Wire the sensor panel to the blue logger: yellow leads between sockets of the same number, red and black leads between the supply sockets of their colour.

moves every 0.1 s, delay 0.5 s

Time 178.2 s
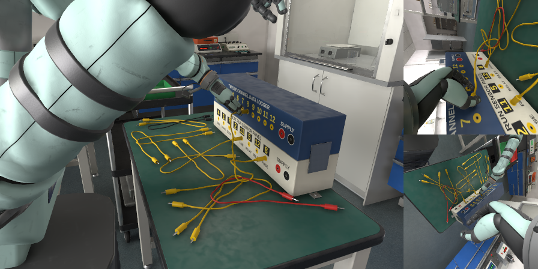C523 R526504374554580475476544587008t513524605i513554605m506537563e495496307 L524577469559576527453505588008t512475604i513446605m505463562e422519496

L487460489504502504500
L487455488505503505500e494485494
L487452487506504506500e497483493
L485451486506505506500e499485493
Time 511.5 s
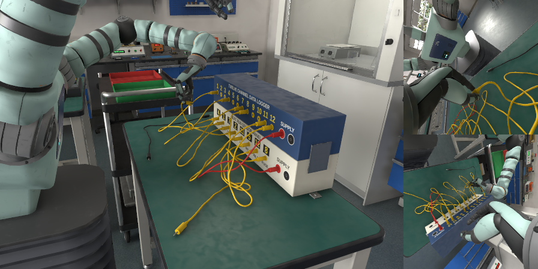C523 R510504422556580480469543585009t513524604i513554605m505537563e458475352 L484573487515597481575502567001t513470605i513449606m506462553e428519522

L504494513500482500500e490498504
L504495513500482500500
L504497513500482500500
L504499514500483500500
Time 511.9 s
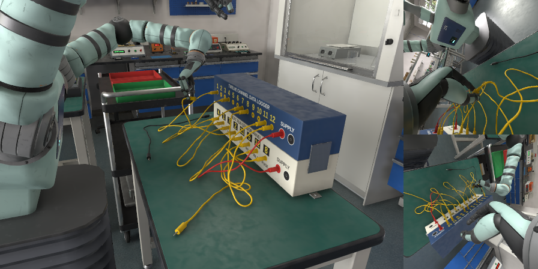C523 R510504422556580480469543585009t513524604i513554605m505537563e458475352 L487571493519597485553502585001t513470605i513449606m506462553e422520526

L505500514500483500500
L505501514500482500500
L505501515500482500500
L505502515500482499500
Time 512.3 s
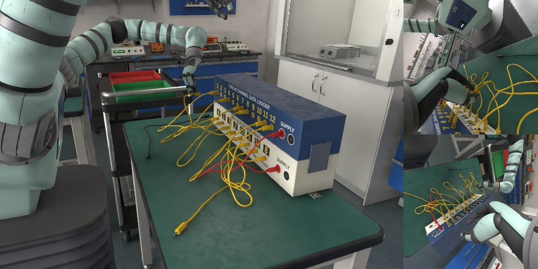C523 R510504422556580480469543585009t513524604i513554605m505537563e458475352 L489569500523597490528503596001t513470605i513449606m506462553e417519528

L506503515500483499500
L508506515500484500500
L510508515499485500500
L512508512499488499500t502491497i501509497
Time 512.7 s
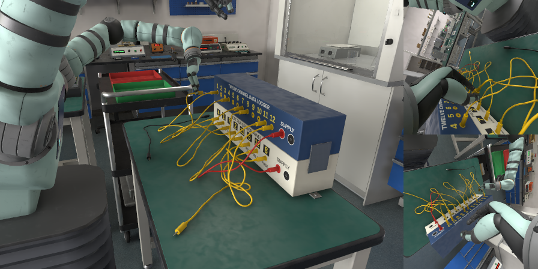C523 R510504422556580480469543585009t513524604i513554605m505537563e458475352 L492570507524597496501503600001t513470605i513449606m506462553e413520530

L512508509500492499500t502492497i501508497
L510505506
L506502503
L502499500
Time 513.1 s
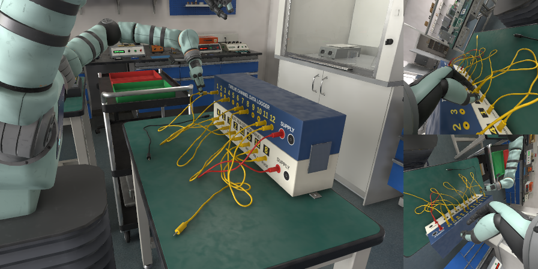C523 R510504422556580480469543585009t513524604i513554605m505537563e458475352 L496573514524597502476504597001t513470605i513449606m506462553e410521532

L500498498
hold
hold
hold
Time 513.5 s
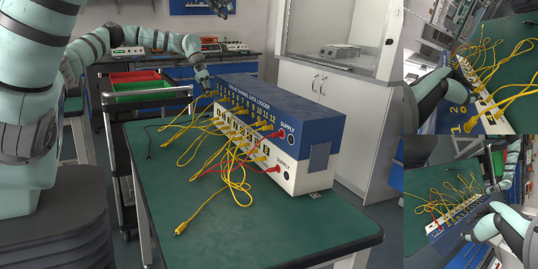C523 R510504422556580480469543585009t513524604i513554605m505537563e458475352 L501576519525597503466505594001t514470604i513449605m506462553e413524532

Lt499492498
L499498498
hold
L499497498
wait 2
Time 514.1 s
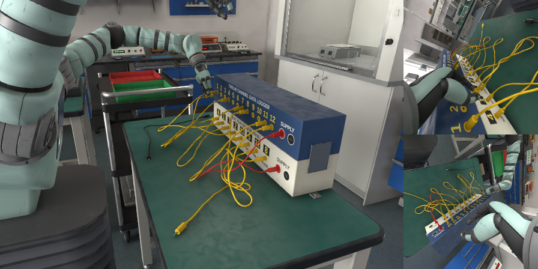C523 R510504422556580480469543585009t513524604i513554605m505537563e458475352 L501577519525597504466505594001t514470604i513449605m506462553e414524532

hold
L502498500500500501500
L505498501500501502500
L508498502499503502500
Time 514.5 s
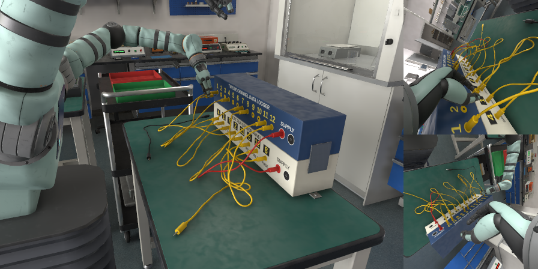C523 R510504422556580480469543585009t513524604i513554605m505537563e458475352 L501576519525597504466505594001t514470605i513449605m506462553e414524532

L509498503499503502500
L508498503500502501500
L506498502
L504498500
L503498500
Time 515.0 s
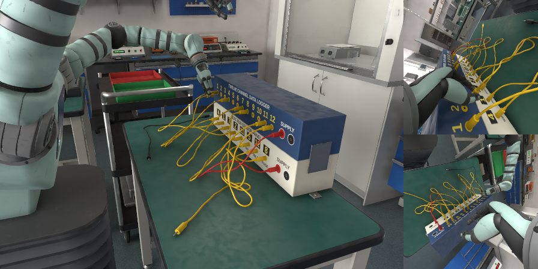C523 R510504422556580480469543585009t513524604i513554605m505537563e458475352 L502576519523597503467505594001t514470605i513449605m506462553e416524531

hold
hold
Lt499490497i501509497
Lt500489496i502511497
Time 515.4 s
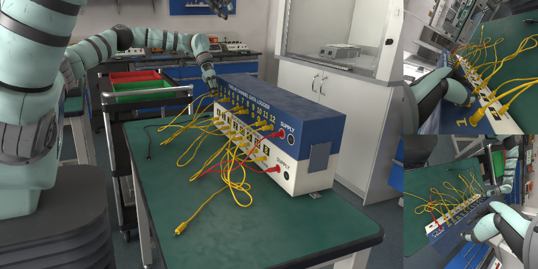C523 R510504422556580480469543585009t513524604i513554605m505537563e458475352 L506576521521598501470505595001t514470605i513449605m506462553e422526528

Lt499486495i502513495
L501499499t500485494i503515494
L502499500t500484494i503517494
L504499501i503516494m500500499
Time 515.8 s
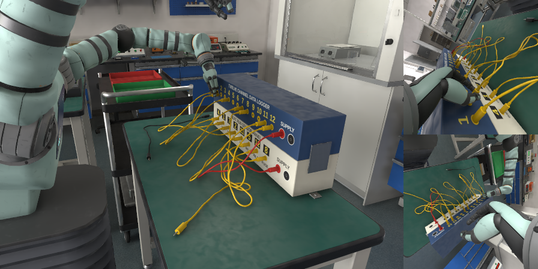C523 R510504422556580480469543585009t513524604i513554605m505537563e458475352 L507576521522598502470505595001t514470605i513449605m506462553e423526528

L505499501
L504499501
L504499501
hold
